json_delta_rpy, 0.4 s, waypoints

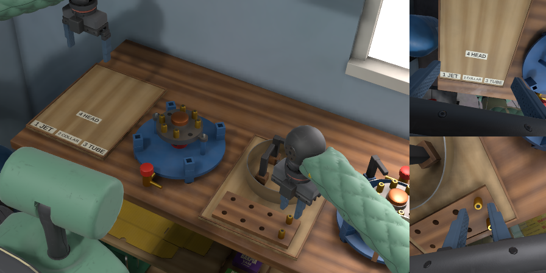R 496 -321 72, 0 0 -100, -26 -97 0, 30. L 606 328 222, 0 0 -100, -5 -100 0, 110. Camera -453 -546 1188, 65 32 -69, 47 -88 4

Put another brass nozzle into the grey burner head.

{"right": {"position": {"x": 0.6, "y": -0.2, "z": -32.8}}, "left": {"position": {"x": 0.4, "y": -0.2, "z": -0.2}}}
